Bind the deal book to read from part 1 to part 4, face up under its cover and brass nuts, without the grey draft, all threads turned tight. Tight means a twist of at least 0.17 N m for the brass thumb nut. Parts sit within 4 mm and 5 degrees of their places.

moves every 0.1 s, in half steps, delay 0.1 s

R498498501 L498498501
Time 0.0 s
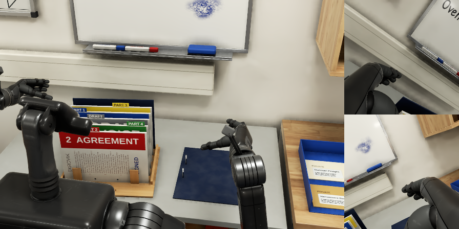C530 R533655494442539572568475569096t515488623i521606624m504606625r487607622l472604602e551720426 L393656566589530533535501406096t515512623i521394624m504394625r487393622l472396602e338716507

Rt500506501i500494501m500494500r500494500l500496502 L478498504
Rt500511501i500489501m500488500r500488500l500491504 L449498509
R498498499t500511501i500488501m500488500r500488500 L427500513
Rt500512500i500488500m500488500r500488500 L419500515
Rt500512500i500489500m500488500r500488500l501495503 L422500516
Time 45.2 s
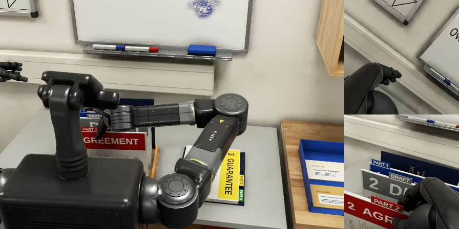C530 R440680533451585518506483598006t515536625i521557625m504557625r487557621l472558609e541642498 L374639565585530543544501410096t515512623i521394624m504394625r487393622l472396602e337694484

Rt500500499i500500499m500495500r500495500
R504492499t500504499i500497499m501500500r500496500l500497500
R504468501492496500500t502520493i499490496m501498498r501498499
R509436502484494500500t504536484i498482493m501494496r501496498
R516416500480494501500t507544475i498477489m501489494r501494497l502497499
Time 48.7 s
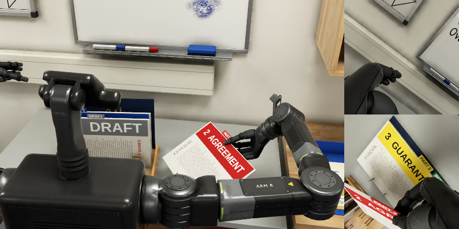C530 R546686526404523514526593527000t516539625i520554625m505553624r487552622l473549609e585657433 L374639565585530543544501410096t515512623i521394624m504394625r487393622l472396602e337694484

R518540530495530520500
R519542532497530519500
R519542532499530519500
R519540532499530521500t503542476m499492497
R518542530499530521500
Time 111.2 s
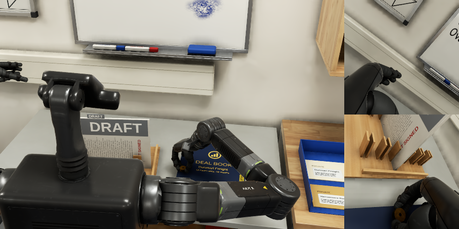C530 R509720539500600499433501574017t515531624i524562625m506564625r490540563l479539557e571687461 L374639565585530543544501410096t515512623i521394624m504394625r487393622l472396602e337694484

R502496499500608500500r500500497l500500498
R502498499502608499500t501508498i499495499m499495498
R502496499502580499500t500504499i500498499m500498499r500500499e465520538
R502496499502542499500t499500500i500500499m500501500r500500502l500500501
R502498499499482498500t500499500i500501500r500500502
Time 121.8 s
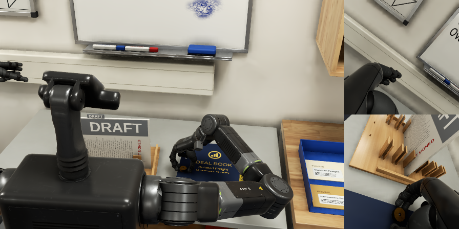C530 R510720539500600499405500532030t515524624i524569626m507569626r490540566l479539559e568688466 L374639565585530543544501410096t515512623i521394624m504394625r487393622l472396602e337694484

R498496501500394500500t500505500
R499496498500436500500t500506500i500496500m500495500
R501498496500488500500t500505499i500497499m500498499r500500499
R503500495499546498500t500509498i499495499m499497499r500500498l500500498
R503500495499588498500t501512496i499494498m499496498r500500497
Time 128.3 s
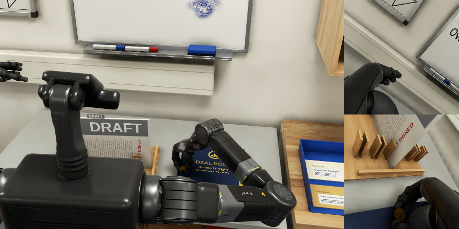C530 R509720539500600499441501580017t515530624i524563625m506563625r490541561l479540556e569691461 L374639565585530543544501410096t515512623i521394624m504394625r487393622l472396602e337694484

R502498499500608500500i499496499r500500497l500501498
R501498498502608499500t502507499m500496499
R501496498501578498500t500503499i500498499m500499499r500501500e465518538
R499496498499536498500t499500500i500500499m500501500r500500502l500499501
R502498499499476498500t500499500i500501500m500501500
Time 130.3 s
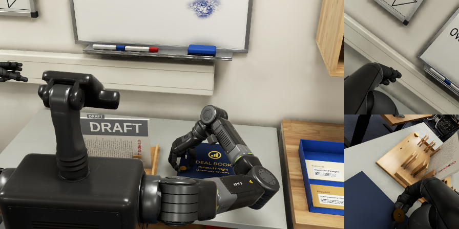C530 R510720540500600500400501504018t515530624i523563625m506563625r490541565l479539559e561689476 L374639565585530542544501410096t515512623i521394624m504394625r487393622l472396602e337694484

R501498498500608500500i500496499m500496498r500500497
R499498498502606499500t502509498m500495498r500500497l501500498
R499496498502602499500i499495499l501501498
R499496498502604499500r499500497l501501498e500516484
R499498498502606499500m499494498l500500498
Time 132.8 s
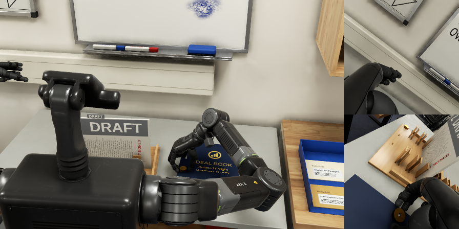C530 R510720540500600500400500499026t515526624i524568625m507567625r490540566l479539560e564687472 L374639565585530543544501410096t515512623i521394624m504394625r487393622l472396602e337694484

Rt500504500i500496500m500496500
R501498498499524498500t500499500i500496500
R503498497499574498500t500503499i499500500m499499499r500500499l500500499
R503498495500602500500t501508498i499500499m499498498r500500497l500500498
R501498498502610499500t501511497i499498499m499496498l500500497
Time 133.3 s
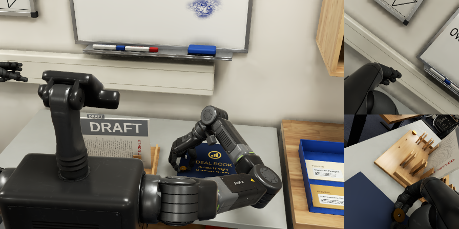C530 R509720540501600499400501508020t515528624i523564625m506564625r490540565l479539559e562687475 L374639565585530542544501410096t515512623i521394624m504394625r487393622l472396602e337694484

R502498499502608499500m500494498r500500497l501500497e543490437
R500498500502604499500i500496499m500493498r500500497e525504452
R499498498502602499500r500500497l501501498e498538469
R499498498501604502500m500494498r500500497l500500498
R500498500501606502500r500500497l500500498e473540509
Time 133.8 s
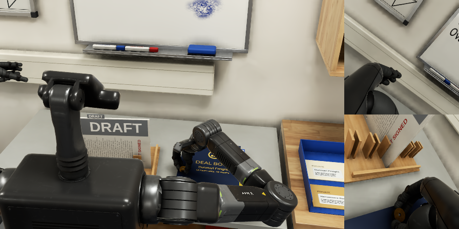C530 R509720539500600499449501586017t515531623i524563624m506563625r490540561l479540555e570690461 L374639565585530543544501410096t515512623i521394624m504394625r487393622l472396602e337694484

R500498500500608500500
R502496499499594498500t500505499i499498500m500497499e460522544
R500496500499558498500t500501500i500499500m500499500r500500501l500500501
R502498499499506498500t500499500i500501500m500501500
R501498498500446500500i500502500m500502500
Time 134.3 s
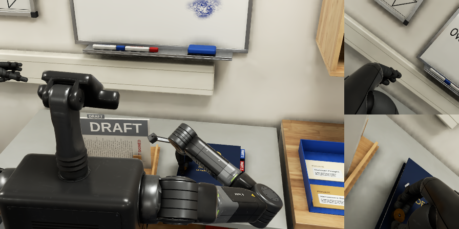C530 R509720540500600500520500598019t514529624i524563625m506563625r491540559l479539554e562697467 L374639565585530543544501410096t515512623i521394624m504394625r487393622l472396602e337694484

R501498498500406500500t501499500i500503500m500503500
R501498498500394500500t500498500i500503500m500503500
R501498498501394502500t500498500e529458486
R502498499501398502500t500498500m500503500r500500501l500500501
R502498499501398502500t500498500i500502500m500503500r500500503l500500502
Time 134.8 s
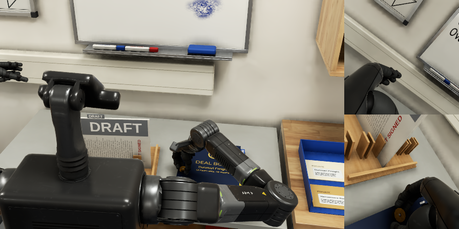C530 R510720539501600499441501581025t515527624i524567625m506567625r491540560l479539555e570690461 L374639565585530543544501410096t515512623i521394624m504394625r487393622l472396602e337694484

R500498500499394504500r499501503l500500504
R500498500499390502500t500500501i500500501m500498500r499500505l500500504
R499496498501388502500t500504501i500497501m500495500
R499496498501390502500i500496500
R499498498501426502500t500506500i500494500m500495500
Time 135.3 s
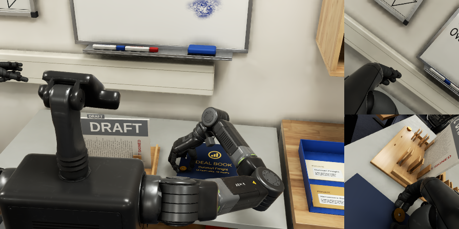C530 R510720540500600500400500496024t515527625i524566626m506566625r490540566l478539559e563688473 L374639565585530543544501410096t515512623i521394624m504394625r487393622l472396602e337694484

R499498498500476500500t500504499i500497500m500498500l501500500
R501498496499536498500t500509497i499497499m500497499r500501498l501500498
R501498496499582498500t501512496i499496498m500496498r500500497
R501498498500604500500l501500497
R501498498502610499500t502512497i500496499m500495498r500500497
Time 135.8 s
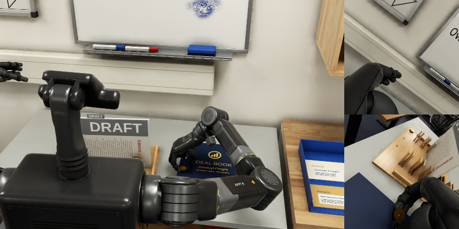C530 R510720540500600499401500512017t514530624i523563625m506563625r490540564l479539558e562688474 L374639565585530542544501410096t515512623i521394624m504394625r487393622l472396602e337694484

R499498498502608499500r500500497l501500498
R498498499500606500500t502510498i499495499r500500497l500500498e511526456
R499498498500606500500m499494498r500500497l500500498e490544476
R500498500502606499500
R500498500501606498500r500501497l500501498
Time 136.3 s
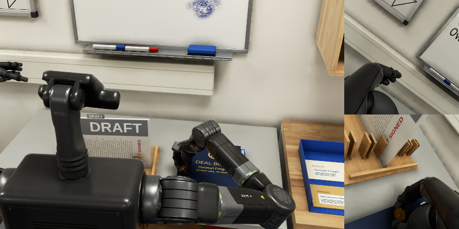C530 R509720539500600499454501589017t514531624i524563625m506564625r490540560l479539554e568693460 L374639565585530543544501410096t515512623i521394624m504394625r487393622l472396602e337694484

R500498500499608498500
R502496499502586499500t501505499i500498499m500498499r500500499e461520539
R502496499501546498500t499500500i500501500m501500500r500499502l500499501
R502498499499488498500t500499500m500501500
R502498499499432498500t500499500i500502500m500502500r500500501
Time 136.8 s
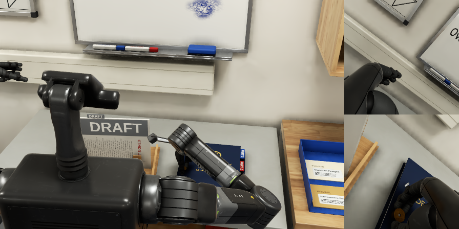C530 R509720540500600500519500598019t514529625i524563625m506564625r490540559l478540553e561699466 L374639565585530543544501410096t515512623i521394624m504394625r487393622l472396602e337694484

R503498497500400500500t501498500i500503500m500503500
R503498497501394502500t500497500i500504500m500504500e540458473
R502498499501394502500t500496500i500504500m500504500r500500502l501500502
R502498499501396502500i500503500r500501503l501500504
R500496500501396502500r500500503
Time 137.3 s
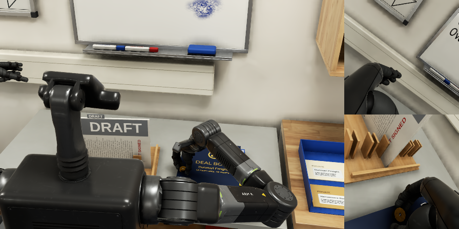C530 R510720539501600499436501577028t514525625i524568625m506569625r490540560l479539555e569691461 L374639565585530543544501410096t515512623i521394624m504394625r487393622l472396602e337694484

R500496500501390502500i500501500r500500502l500500503
R500498500501388502500t501501499i500499500m500499500r500500502
R500498500501386502500t501502500m500498500r500500502l500500502
R499498498501400502500r500500502
R499496498498440501500r500500502
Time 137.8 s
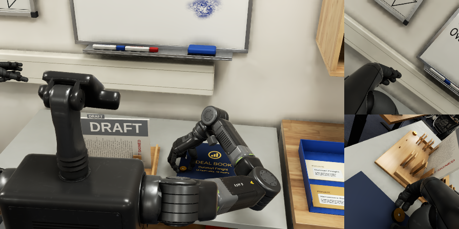C530 R510720540500600500401500488028t515525624i524568625m506568625r490540564l479539559e561689475 L374639565585530543544501410096t515512623i521394624m504394625r487393622l472396602e337694484

hold
hold
hold
R501500498502504499500t500504500i500497500m500496500
R499500498502516499500t500506500i500496500m500495500
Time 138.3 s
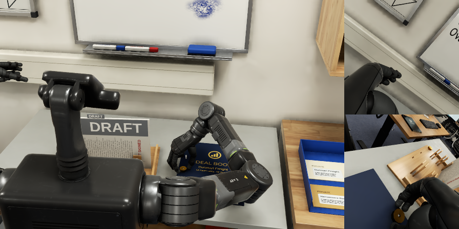C530 R510720540500600499404500471026t515526625i524568625m506568625r490540566l479539560e557687481 L374639565585530543544501410096t515512623i521394624m504394625r487393622l472396602e337694484

R501500498500552500500i500496500m500495500
R501500498500588500500t500501499i500498500m501500500
R501500496500606500500t501506498m500499499r500500499l500500499e553504426
R501498496500610500500t502510497i499498499m500497498r500500497l500500497
R499498498502606499500t502512497i499497499m499494498l501500497
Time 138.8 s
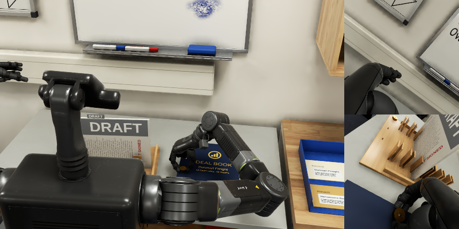C530 R510720540501600499406501535019t515530624i524564625m506565625r490540565l479539559e565689469 L374639565585530542544501410096t515512623i521394624m504394625r487393622l472396602e337694484

R500498500502604499500t501510498i499496499r500500497e518510458
R500496500502602499500t501509498m500493498r500500497l501501498
R500498500502604499500l500500498
R500498500502606499500r500500497l500500498
R500498500500608500500t501508498i500497499m500494498l500500498
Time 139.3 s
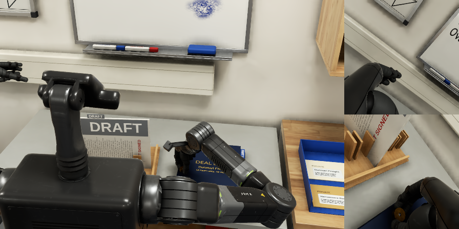C530 R509720539500600499473501596017t515531624i523563625m506564625r490540561l479540555e569691461 L374639565585530543544501410096t515512623i521394624m504394625r487393622l472396602e337694484

R500496500502582499500t500504499i500499500m500497499r500500499l500501500
R500496500502540499500t500499500i500501500m499500500r500500502l500500501
R502498499500482500500m500501500r500500502
R502498499498426501500t501499500i500502500m500502500
R503498497498398501500t501499500i500503500m500503500
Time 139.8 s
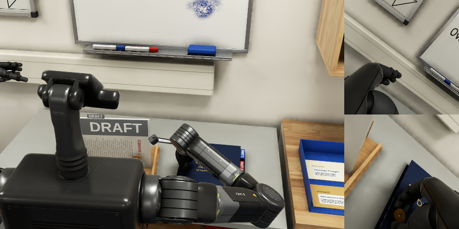C530 R509720540500600500506500600020t515529624i523564625m506565625r491540561l479540555e563696466 L374639565585530542544501410096t515512623i521394624m504394625r487393622l472396602e337694484

R503498497500394500500t500497500i500505500m500504500
R502498499501394502500t499495500i500503500m500504500r500500502l500500502
R500498500501398504500t500496500i500502500r500501503
R500498500501398504500r500501503
R500498500501392502500r500500502l500500502
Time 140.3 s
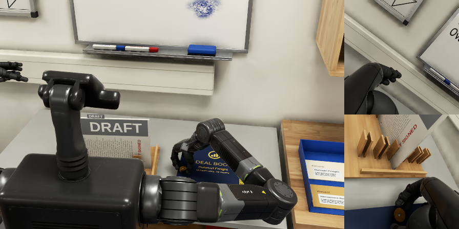C530 R510720539501600499422501563030t515524625i523569625m506570626r491540563l478540557e570689462 L374639565585530543544501410096t515512623i521394624m504394625r487393622l472396602e337694484

R500498500501388502500t500505500i500497500m500496500r499500502l500499503
R499496498501386502500t500506500i500496500m500495500
R499496498501400502500m500495500
R499496498500446500500t500504500i500496500m500495500
R499498498499500498500t499500500
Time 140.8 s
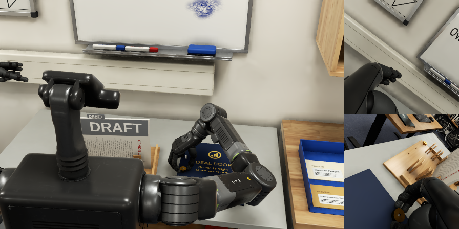C530 R509720540499600500403499475021t515528625i523565625m506565625r490540566l478539560e559688478 L374639566585530543544501410096t515512623i521394624m504394625r487393622l472396602e337694484

R501498496499556498500t500505499i500500499m500499499l501500499e533502462
R501500496499592498500t500509497i500499499m500498498r500500498l501501498
R503500497500608500500t502513496i499498499m500496498r500500497l501501497
R501498498502612499500t502510497
R499498498502608499500i499496500m500493498r500500497l501500498e526514443
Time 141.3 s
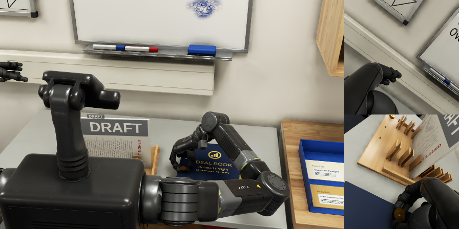C530 R510720540501600499408501538017t515531624i523564624m506564625r490540564l479540557e566688469 L374639565585530543544501410096t515512623i521394624m504394625r487393622l472396602e337694484

R498498499502606501500i500496499r500500497l501500498e500540461
R500498500502606501500l500500498
R500498500500608500500t501509498r500500497l500500498e478538502
R499498498499610498500
R499498498501604498500t501507498i499498499m499495498l500500499e457528540
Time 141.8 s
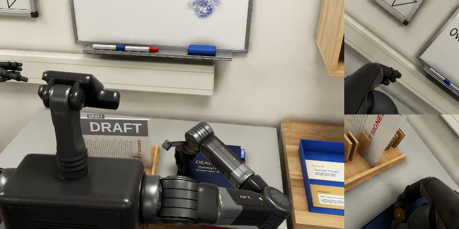C530 R509720540500600499479501598017t515531624i524563624m507563625r490540560l479540554e567695461 L374639565585530543544501410096t515512623i521394624m504394625r487393622l472396602e337694484

R500496500502570499500t500502499i500499500m500498499r500500501
R502496499502526499500t500499500i500501500m500501500l500500501
R501498498499464498500t501499500i500502500
R501498498499414498500t501499500i500503500m500502500
R503498497500394500500t500498500i500503500m500503500
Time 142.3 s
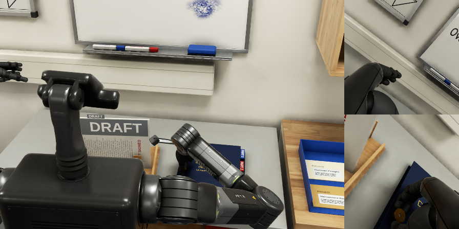C530 R509720540500600499500501600021t515529624i523564624m507565625r490540560l478540554e562698465 L374639565585530542544501410096t515512623i521394624m504394625r487393622l472396602e337694484

R504498499501394502500t500497500i500503500m500504500e536456480
R502496499501396504500t500497500i500501500m500504500r500500501l501500501
R502496499501394502500r500500502
R500498500501394502500t500498500i500501501r500500503l501499502
R500498500501390502500t500501500i500503501m500499500r500500504l500499504
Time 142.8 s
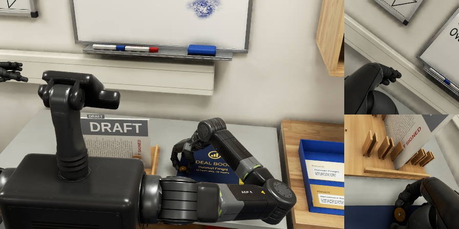C530 R510720539501600499418501557028t515525624i524567624m507570625r490540562l479540556e569689462 L374639565585530543544501410096t515512623i521394624m504394625r487393622l472396602e337694484

R500498500501386502500t500502500i500502501r500500504
R500496500501386502500t500507499i500499500m500497499r500501501l500500501
R499496498499414502500t500502500i500499500m500499500r500500501l500500501
R499498498498460501500t500498500i500499500
Rt500497501r500500501
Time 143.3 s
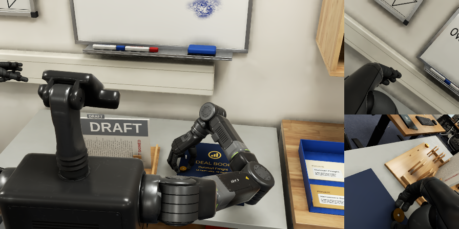C530 R509720540499600499404499473025t515528624i524568625m507568625r490540565l478539559e558688479 L374639566585530543544501410096t515512623i521394624m504394625r487393622l472396602e337694484

R501498496
Rt500499500
Rt500501500
R502500499500502500500t500506500i500495500m500495500
R500498500500506500500t500505500
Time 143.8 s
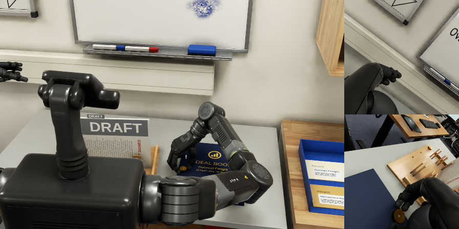C530 R509720540500600499404500472027t515526624i524568625m507568625r490540566l478539560e557687480 L374639565585530543544501410096t515512623i521394624m504394625r487393622l472396602e337694484

R501498498502534499500t500505500i500495500m500495500
R501498498502574499500t500504499i500500499m500500499
R501500496500602500500t501508498i500499499m500499499r500500497l501501498
R501498496500610500500t502509497i499498499l501501497
R499498498500608500500i499497499m499496498r500500497
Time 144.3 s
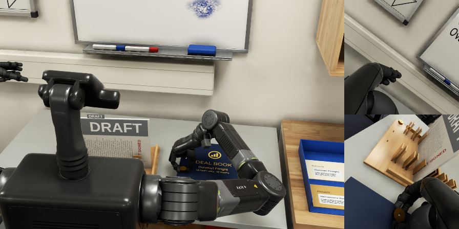C530 R510720540500600499404501527018t514530624i524564625m507565625r490540564l479539558e564689471 L374639565585530542544501410096t515512623i521394624m504394625r487393622l472396602e337694484

R499498498502604499500t502508498i499496499m499495498r500500497l501500497
R499498498502602499500r500500497e513510470
R500498500500602500500t502509498i500496499m500494498r500500497l500500498
R500498500500606500500r500500497l500500498
R500498500502608499500i499495499l500500498
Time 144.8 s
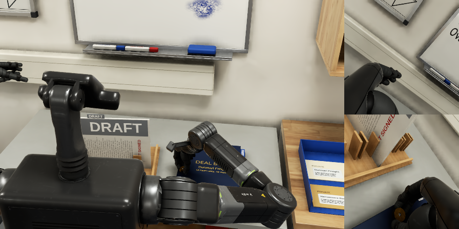C530 R510720539500600499466501594017t515531624i524563625m506564624r490540560l479540555e569692461 L374639565585530543544501410096t515512623i521394624m504394625r487393622l472396602e337694484

R500496500502596499500t501506498i499497499m500497499
R500496500500558500500t500501500i499500500m500499500r500500501l500500501
R500498500499508498500t500499500i500501500m500501500
R501498498499446498500t500499500i500502500m500502500
R501498498498406501500t501499500i500503500m500503500
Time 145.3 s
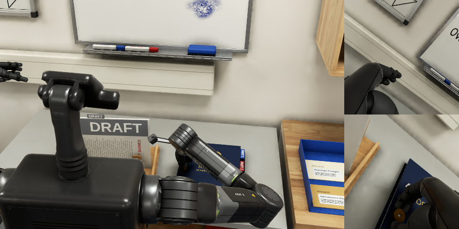C530 R509720540500600500512500599020t514529624i523564625m506565625r491540560l479540554e562697466 L374639565585530543544501410096t515512623i521394624m504394625r487393622l472396602e337694484

R503498497499394502500t500498500i500504500m500503500
R504498499501394502500t500497500e527462485
R502498499501396502500t500496500m500502500r500500502l500500502
R500498500501398502500i500501500l500500503
R500498500501396504500i500502501r500500502
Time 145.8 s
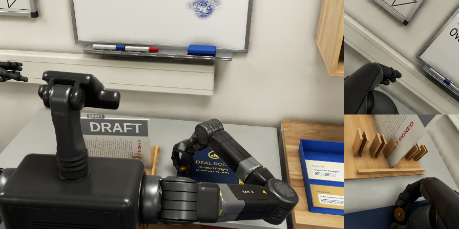C530 R510720539501600499427501568028t515525624i523568625m506568625r491540561l478539555e570689461 L374639565585530543544501410096t515512623i521394624m504394625r487393622l472396602e337694484

R502498499501392502500t500503500i500501501m500499501r500500505l501500504
R499496498501386502500t500506500i500496500m500496500
R498496499501388502500i500494500m500496500
R499496498500426500500t500505500i500495500m500495500
R499498498498476501500t500502499i501500500m501500500
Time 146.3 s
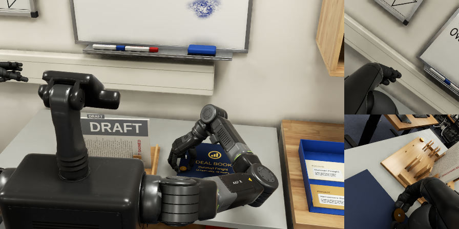C530 R509720540499600500402499478021t515528625i523565625m506565625r491540566l479539560e560687477 L374639566585530543544501410096t515512623i521394624m504394625r487393622l472396602e337694484

R501498498499536498500t500506498i500499499m500499499r499500498l500500498
R501500498499582498500t500508498m500499499r500500497
R501498496500604500500t501509498i499498499m499498499r500500497l500500497
R499498496500610500500t502509498i499497499m500497499r500500497
R499498496502610499500t503510497r500500497l501500498
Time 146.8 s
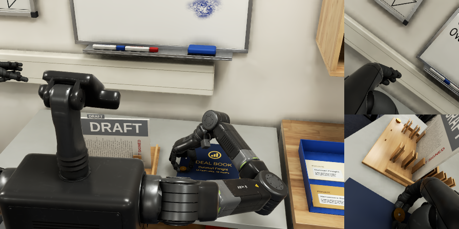C530 R510720540500600499405501530018t513530624i523564625m506564625r490540563l479540557e565689470 L374639565585530542544501410096t515512623i521394624m504394625r487393622l472396602e337694484

R498498499502608499500r500500497l501501498e513526453
R498498499502606499500i500496499m500495498r500500497l501501498e491544473
R498498499502606499500i500495499r500500497l500500498
R498498501502608499500l500500498
R498496501500610500500t503509498i499496499m499495499
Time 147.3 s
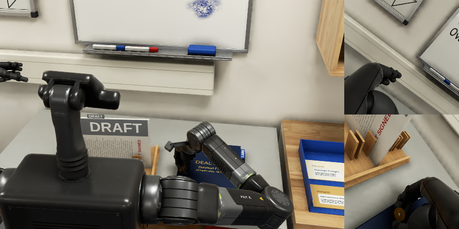C530 R510720539500600499471501596018t514531624i524563625m507564624r491540559l479540554e567695460 L374639565585530543544501410096t515512623i521394624m504394625r487393622l472396602e337694484

R500496500502588499500t502505499i499499499m500498499e461522539
R500496500502548499500t500501500i500501500m500501500r500500501l500500501
R502498499502490499500t500499500i500502500
R502498499500432500500t500498500i500502501m500501500
R503498497500400500500t500498500i500503500m500502500
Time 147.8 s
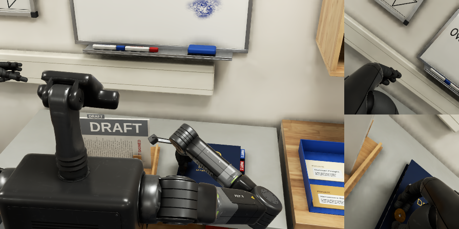C530 R509720540500600499507501600020t514529624i524564625m507565624r491540559l479540554e562699465 L373639565585530543544501410096t515512623i521394624m504394625r487393622l472396602e337694484

R504496499501394502500t500498500i500503500m500503500e541456475
R502496499501394502500t500497500r500500501l501500501
R502496499501396502500t501497500i500502500m500502500r500500502l501499502
R500498500501394504500l501498503
R500498500501392504500i500502501m500501501r500500502
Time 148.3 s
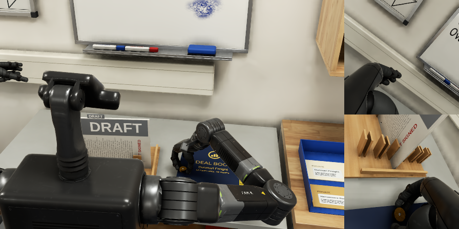C530 R510720539501600499423502564028t514525624i524568625m507569625r491540561l479540555e569690462 L374639565585530543544501410096t515512623i521394624m504394625r487393622l472396602e337694484

R500498500501388502500t501504501i500498501m500497501r499501505l500500504
R499496498501384502500i500496500m500496500
R498496499501398502500t500505500i500494500m500495500
R499498498500446500500t500502500i500499500m500499500r500500501
R499498498499498498500t500506498i500498499m500498499r500500499l500500499
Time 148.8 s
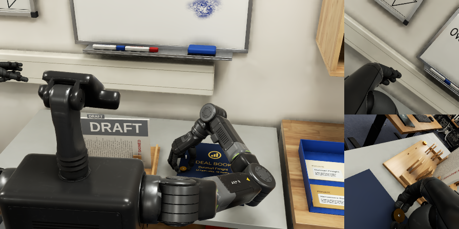C530 R509720540499600499403499475021t515528625i524564625m507565625r490540566l479539560e558688478 L374639566585530543544501410096t515512623i521394624m504394625r487393622l472396602e337694484

R501498496501550498500t501510497i499497499m500497499r500500497l500500497
R501498496502584499500t501512497i499496499m500496499l501500497
R501498496500596500500t502512497i500496499m499496499r500500497
R499498498500600500500i500496499r500500497l501501497
R499498498500598500500t504511497m500495498e537494445
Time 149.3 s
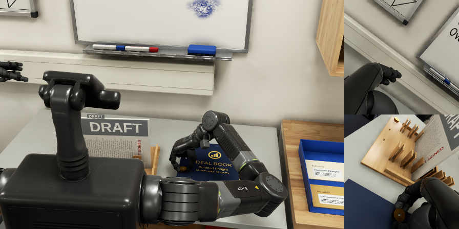C530 R510720540500600499405501532018t512530624i524563625m506564625r490540562l479539557e565690470 L374639565585530543544501410096t515512623i521394624m504394625r487393622l472396602e337694484

R499498498502588499500t503507499i499497500m500496499l500500499
R500498500502556499500t500501500i499500500m500499500r500500501l500499501
R500498500502512501500t500499500i500501500m500501500r500500502l500500502
R502500499500456500500t500498500i500502500l500500502
R502498499500428500500t500498500i500503500m500502500
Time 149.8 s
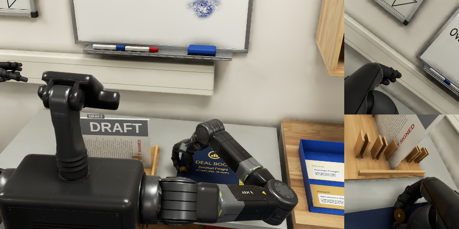C530 R509720539500600500429500570020t512529624i524564625m506565625r490540562l479540556e570689461 L374639565585530543544501410096t515512623i521394624m504394625r487393622l472396602e337694484

R500498500501448502500t500497500i500503500m500503500
Rt500496500i500503500m500504500
hold
Rt501498500r500500501
R501496498500488500500t502499500i500501500r500500502l501500501
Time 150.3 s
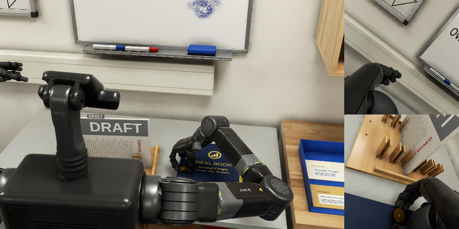C530 R509720540500600500411500545028t512525624i524568625m506569625r490540563l479539557e568689465 L374639565585530543544501410096t515512623i521394624m504394625r487393622l472396602e337694484

R501498498500450500500t502499500i500502500r500500502l500500502
R500500500500414500500t502505500i500497500m500496500r500500503
R498498501500398500500m500495500r500500502
R498496499500408500500i500496500m500495500
R499496498500452500500t500504500i500496500m500496500
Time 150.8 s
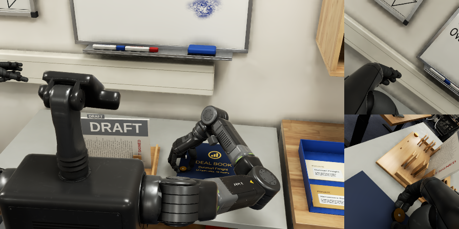C530 R509720540500600500401500486022t515528624i524565625m506566625r490540566l478539559e561688475 L374639565585530543544501410096t515512623i521394624m504394625r487393622l472396602e337694484

R501498496500500500500t500503499i500499500m500499499r500500499
R501498498499548498500t500508498i499498499m500498499r500500497l501500498
R501500498499578498500t501509497m500498498
R501500498500590500500t502509498i499497499m500496499r500500497l501500497
R501498498502592499500t503509498i500495499m500496499r500500497
